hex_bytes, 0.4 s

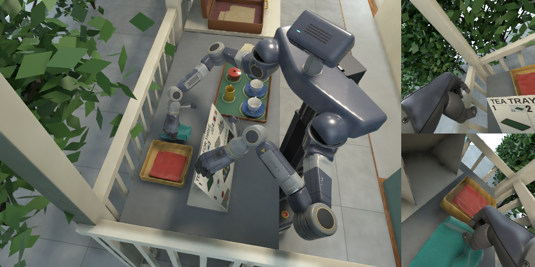R -135 1221 833, 0 100 0, -18 0 -98, 0, tips 16 39 123, 17 54 124, 7 45 63, -10 43 56, -22 42 51. L 19 897 465, -19 98 -6, 94 20 27, 22, tips 15 -21 124, 15 -72 126, 6 -44 74, -10 -40 66, -21 -39 59. Base. Camera 1270, 0 82 57, 100 0 0

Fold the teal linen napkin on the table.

7E27C6673800800800FFD800800800800800800800800800800800800800800800800800800800800800C52800800800800800800800800800800800800800800800800800800
